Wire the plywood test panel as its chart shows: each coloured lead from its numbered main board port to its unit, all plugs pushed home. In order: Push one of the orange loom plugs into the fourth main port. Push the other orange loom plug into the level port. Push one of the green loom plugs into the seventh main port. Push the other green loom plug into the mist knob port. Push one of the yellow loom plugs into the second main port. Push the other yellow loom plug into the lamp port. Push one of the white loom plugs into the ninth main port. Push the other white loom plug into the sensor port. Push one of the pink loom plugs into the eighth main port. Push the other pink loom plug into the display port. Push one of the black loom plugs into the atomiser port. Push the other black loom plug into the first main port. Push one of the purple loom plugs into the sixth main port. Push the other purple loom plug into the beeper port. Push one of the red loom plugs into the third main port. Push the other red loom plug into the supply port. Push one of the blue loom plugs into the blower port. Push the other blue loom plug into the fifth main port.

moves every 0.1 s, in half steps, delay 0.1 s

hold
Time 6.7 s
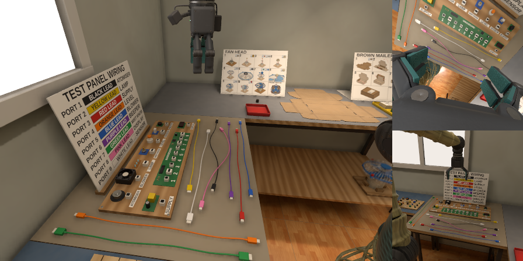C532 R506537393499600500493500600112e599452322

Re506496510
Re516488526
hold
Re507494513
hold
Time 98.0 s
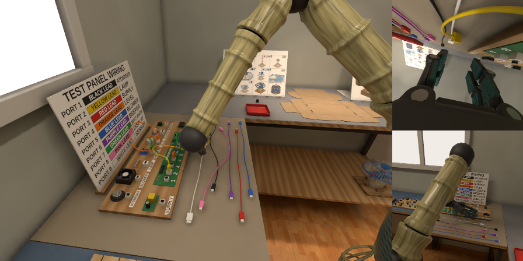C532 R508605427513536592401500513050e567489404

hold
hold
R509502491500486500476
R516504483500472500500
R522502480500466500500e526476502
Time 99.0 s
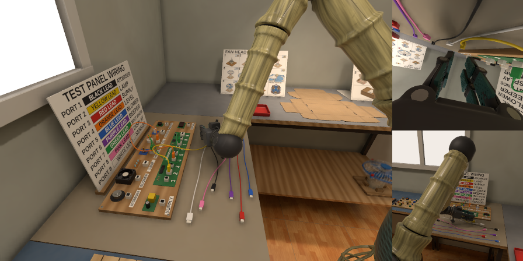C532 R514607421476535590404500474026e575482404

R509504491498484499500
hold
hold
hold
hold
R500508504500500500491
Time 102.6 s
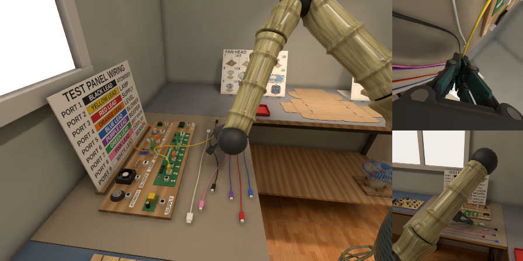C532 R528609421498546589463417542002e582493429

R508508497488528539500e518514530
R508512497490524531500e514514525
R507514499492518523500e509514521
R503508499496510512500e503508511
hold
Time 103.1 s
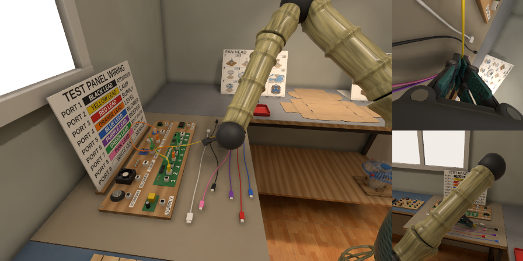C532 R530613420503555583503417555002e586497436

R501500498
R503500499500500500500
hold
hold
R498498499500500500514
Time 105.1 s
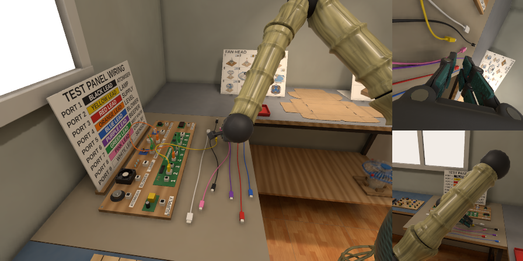C532 R534606419503556583505417556016e592493437

R500498500
hold
hold
hold
hold
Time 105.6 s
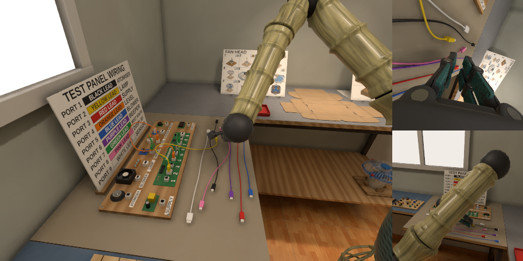C532 R534606419504556583505417556016e592493437

R499496502498496483540
R497494505495492466540
R494492508494488456540e496500495
R493490510492486451531e491498491
R491490509490486445500e481476458
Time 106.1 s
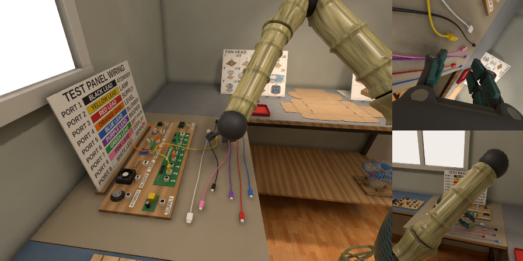C532 R534605420511557582484420558059e591493436

R489490508492484442500e472476451
R486488506493482440500e469490461
R487492511491484439500e463484446
R485496512491484439500e457486439
R483494507491484441500e453486430
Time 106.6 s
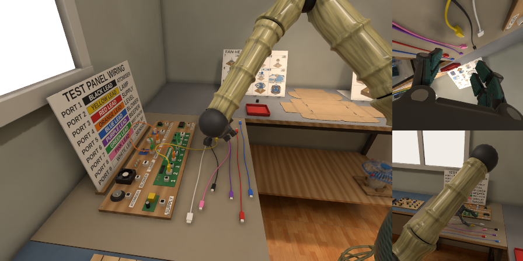C532 R531603423529552580437447557071e584488425

R486496506491484443500e455492435
R486498506491486448500e456494429
R487500507493488453500e460502443
R489500503495488461500e467502451
R495504502498492478500e478496457
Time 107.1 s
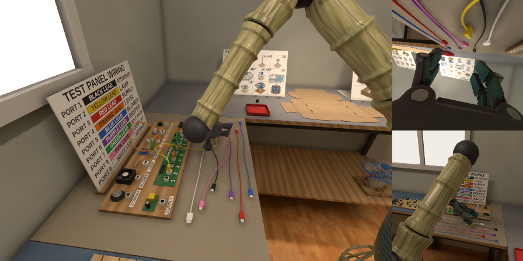C532 R526602425542539582413491549071e572486407

Re487492464
hold
R500500500
hold
hold
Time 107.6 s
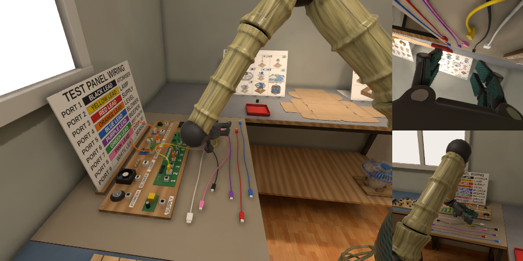C532 R526603425543536583411500546071e568486400

R497504494500488500460
R493510492500474500460
R492514489500464500460
R494516490499460502477e509486491
R497518494499460502500e511488497
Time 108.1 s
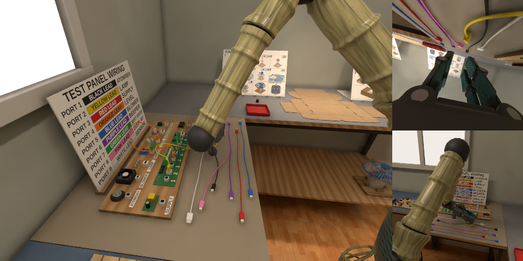C532 R524605424529535589405500530024e569484398

R497520496498462499500e508492497
R499524497498470499500e501500498
R500524496500480500500e494506499
R501524498
R500520500
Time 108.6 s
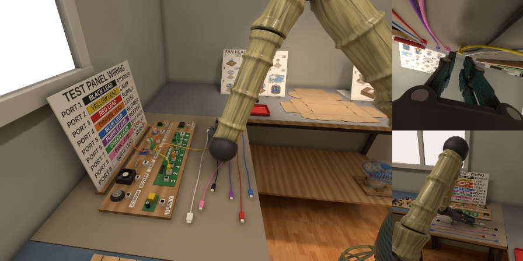C532 R524611423501536593400500501019e569483397

R500514500
R501508498500500500481
hold
R500500500
hold
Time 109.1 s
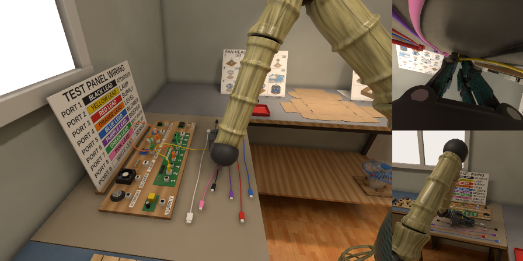C532 R524614423500536593400500500008e567485396

hold
hold
R496480495
R489456490497500501500e530470502
R485436485488500501500e559456522
R482428483478502502500e580448538
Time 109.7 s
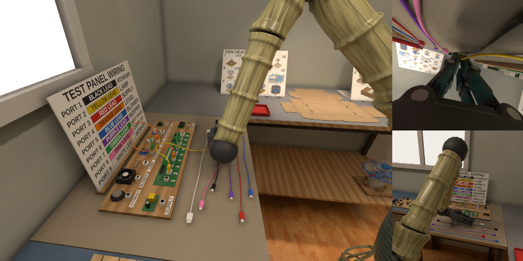C532 R523610422500536593400500500008e570482396

R475426478465504502500e593452556
R466430466455504503500e594466570
R452440454448504504500e579488578
R442452442444504504500e558510578
R438460438439504504500e539526577
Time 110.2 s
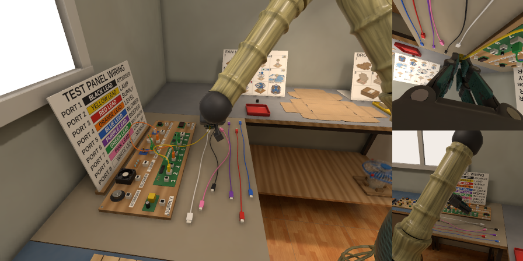C532 R514591413501566575400498503008e592473412

R437466435439504504500e523538576
R434472436438504506500e506550574
R431480439438504506500e493558569
R423488444438504506500e480568564
R419498448439504504500e469580558
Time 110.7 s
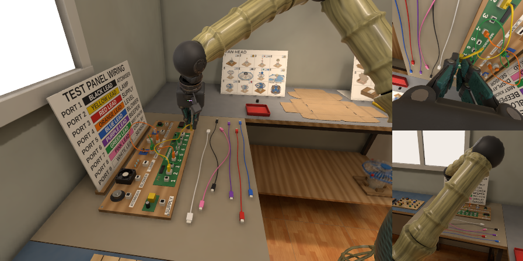C532 R497581396500596528400497508008e597483431

R416508458439504504500
R416516467444504504500
R419524473450506505500
R426536477459504505500
R431552484473502504500
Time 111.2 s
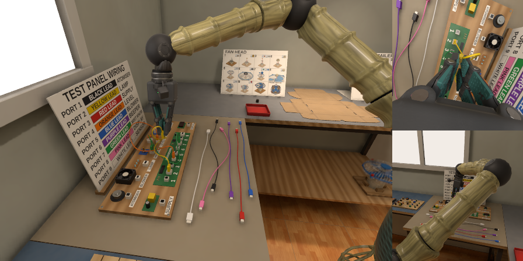C532 R475583385497597477401500512008e586504442

R437568491487502502500
R453572500e454550494
R470566509
R487554516500500500500
R497542514
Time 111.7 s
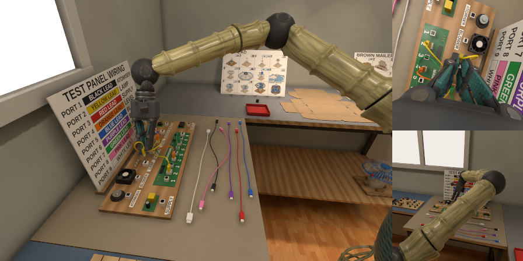C532 R460598385495593465401500513008e574518442

R502526510
R503514506
hold
R500502500
R500502500
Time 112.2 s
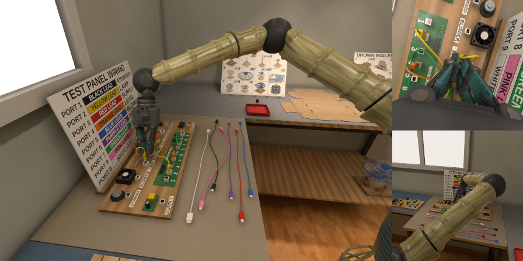C532 R460604387496593465401500513008e574521443

hold
hold
hold
R498504504499500502500
R494510506498502504500
R495510504
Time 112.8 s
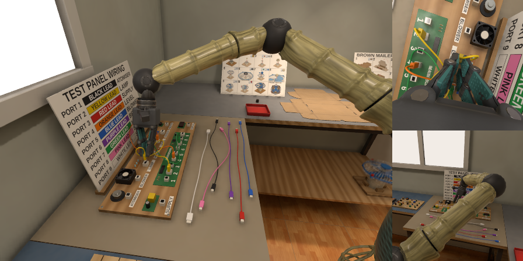C532 R460605388495593464401500513008e573522443

R499506502
hold
R501500498
hold
hold
R500502500
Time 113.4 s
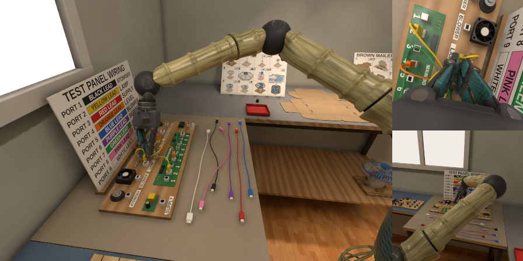C532 R459607389494593464401499514008e574523444

R500506500
R498512499
R499516497
R501520498502500501500
R500524500
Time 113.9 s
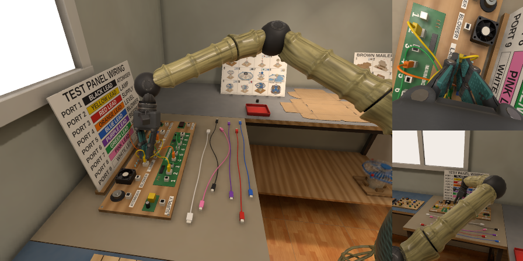C532 R459608389494593463401499514008e573523444

R500522500
hold
R500506500
R500498500
hold
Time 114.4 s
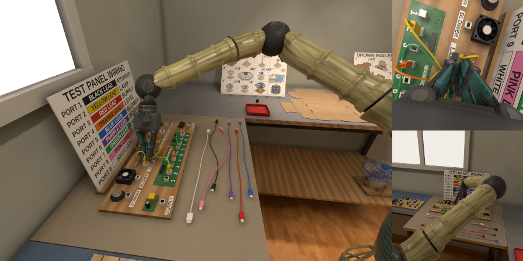C532 R459609389493593464401498514008e573524444

hold
R498500499
R498502499500500500510
R500502500500500500507
hold
R501500498
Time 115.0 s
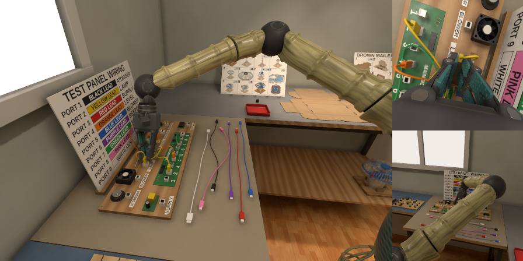C532 R459610389494593464401499513015e573523444

R501496498
R501476503
R501450507
R501426512e518480505
R503412515
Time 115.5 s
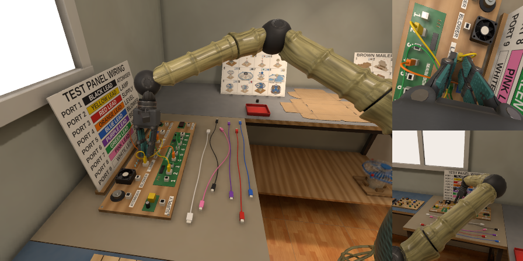C532 R459605390494593464401499514015e574521444

R508400520503500499500
R516388517510500498500
R537390511524500497500
R562404503538500493500e542410468
R590430496548500491500e553404464
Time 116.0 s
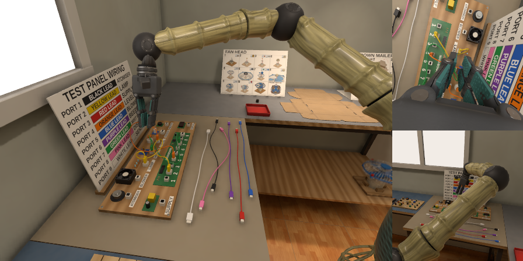C532 R464577394494596472401498514015e582508442

R612458498553500490523e562402460
R616478520556502489500e563412461
R607494545556502489500e555426464
R586508573556500489500e541442465
R570514591556500489500e525454466
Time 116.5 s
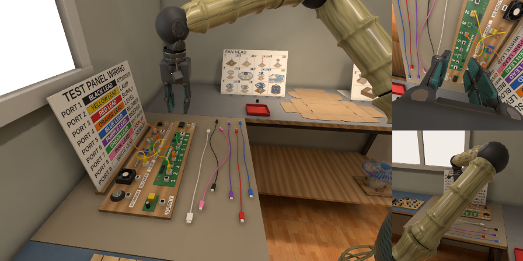C532 R491567399501598519401499515038e598484433

R562518596556500489500e515462463
R562520596558502488500e507466461
R561522595557502490500e497470458
R557528593556500489500e487476457
R550550581556500489500e456490450
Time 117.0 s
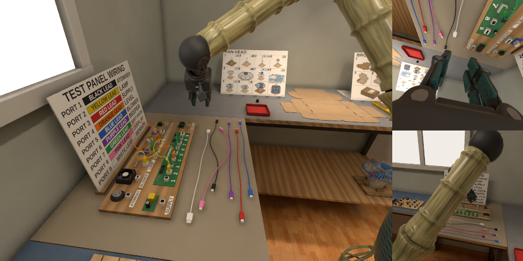C532 R509572425510576565401499515038e604474425

R538574561555502490500e422510446
R521592534548500491500e397530443
R510600512536500492500e388546447
R504594502522500496500e407552467
R501580503e436548489
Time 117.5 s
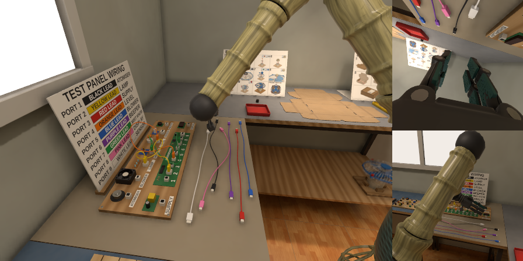C532 R517592439515540590401500516038e583479411

R504562505e461538502
R503546504e472528506
R500526500e485516503
R501512498e495508502
R501502498e499502502
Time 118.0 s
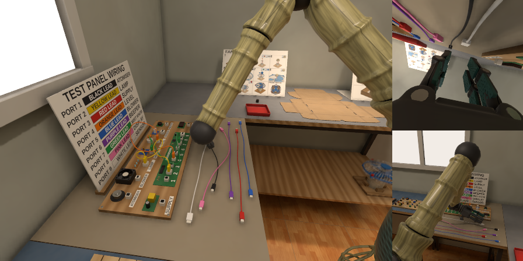C532 R517607440515536592401500516038e572488410

hold
hold
hold
R497514505500500500487
R495530509
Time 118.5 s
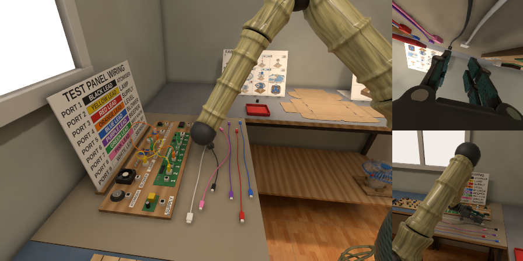C532 R517608439515536592401500516038e572488410

R496532507
R499522502e487518502
R501512498e493512505
R501508498e495508504
hold
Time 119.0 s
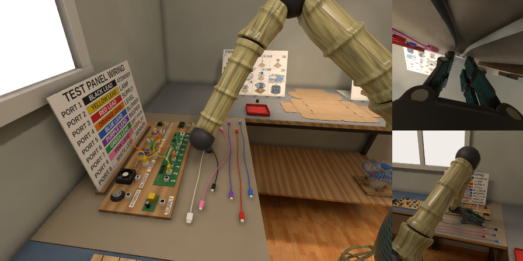C532 R516614441515536592401500516025e568492411

R501506498500500500476
hold
hold
hold
hold
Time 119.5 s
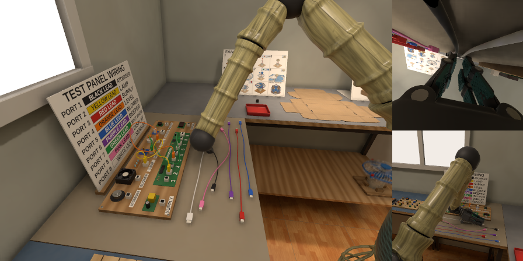C532 R517614441516535592401501516015e568493411

hold
R494486499494504506500
R490468497491510513500
R492460498484518521500e548476534
R495460502479524527500e559480551
R495462504475530534500e567482558
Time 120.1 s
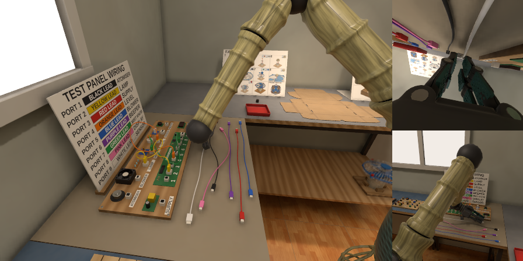C532 R515609440519543588403493524015e573489414

R491462500472534540500e570486560
R489462494470536540500e572490561
R488464493469536542500e570496560
R482472491469538542500e566504560
R481478488469538542500e560512557
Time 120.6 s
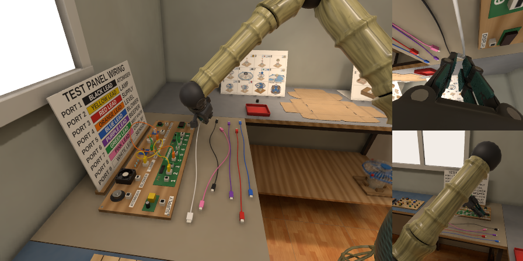C532 R513599440522572566423472557015e592486430

R480486483470536540500e559516556
R480492483469536542500
R478498482469536542500
R479504480469536542500
R479508480469538542500e556534557
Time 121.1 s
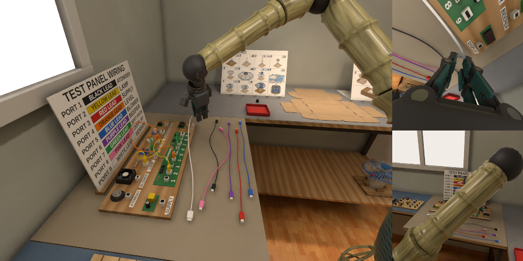C532 R507595436507593535461470587015e608490445

R478510482469536542500e558538558
R479516484471534541500e554538551
R479520484472534540500
R480520487475530534500
R480522492481522528500
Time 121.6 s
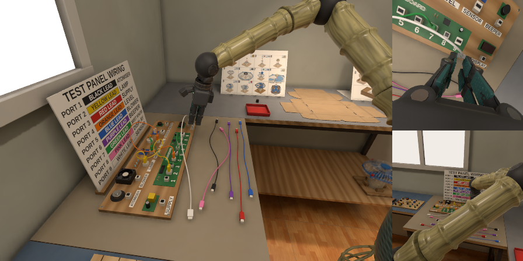C532 R501598431477597510501490599015e621499458

R477528497488514519500
R476530499
R482522500
R492512498499500502500
R498504499e498510504
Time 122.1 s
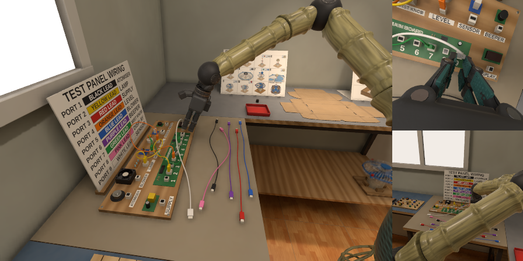C532 R495604430465594504514501599015e621503461

R498502499e498506504
R498502499e497502501
Re498500499
hold
hold
